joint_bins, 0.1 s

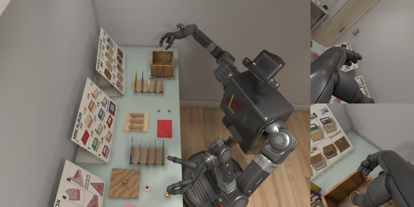R joints -47 38 88 84 80 -63 31, 110 -771 202, 68 20 -71, 19 -98 -9, 46, tips 15 16 124, 24 77 125, 6 77 125, -10 40 66, -21 39 59. L joints 46 16 -19 129 -14 -85 114, 535 189 496, 90 -43 0, -43 -90 -5, 96, tips 15 12 123, 21 -106 124, 4 -106 125, -13 -107 122, -28 -104 102. Torso joints 337. Base. Camera 746 507 1393, -25 -56 -79, -92 40 1

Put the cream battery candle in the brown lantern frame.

126 136 131 110 127 130 116 122 128 128 128 128 128 128 128 128 128 128 128 128 128 128 128 128 128 128 128 128 128 128 255 128 128 128 128 128 128 128 128 128 128 128 128 128 128 128 128 128 128 128
